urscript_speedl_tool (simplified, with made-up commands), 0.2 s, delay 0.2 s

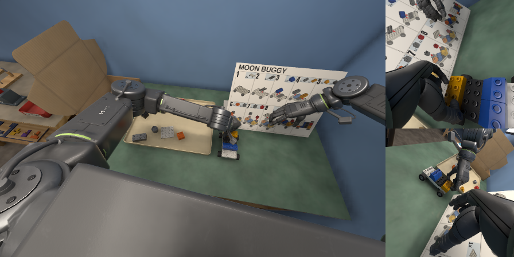R 373 447 291, 0 100 0, -99 0 12, 80, tips 13 -7 104, 18 85 106, 3 85 106, -11 86 102, -23 83 88. L 175 526 293, 2 100 0, -81 1 -58, 22, tips 14 -15 91, 14 -62 92, 5 -38 54, -8 -36 49, -19 -35 44. Camera 576, 0 86 52, 100 0 0

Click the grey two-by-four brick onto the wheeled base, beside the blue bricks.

right: speedl(in_tool([0.000, 0.000, 0.000, 0.00, 0.00, 0.00]), a=5)
right: rq_move(2)
right: set_thumb([0.000, 0.000, 0.000])
right: set_index([0.000, 0.000, 0.000])
right: set_middle([0.000, 0.000, 0.000])
right: set_ring([0.000, 0.000, 0.000])
right: set_little([0.000, 0.000, 0.000])
left: speedl(in_tool([-0.037, 0.024, -0.048, -0.01, 0.00, -0.02]), a=5)
left: rq_move(190)
left: set_thumb([0.000, 0.000, 0.000])
left: set_index([0.000, 0.000, 0.000])
left: set_middle([0.000, -0.002, 0.013])
left: set_ring([0.000, 0.006, 0.011])
left: set_little([-0.001, 0.003, 0.012])
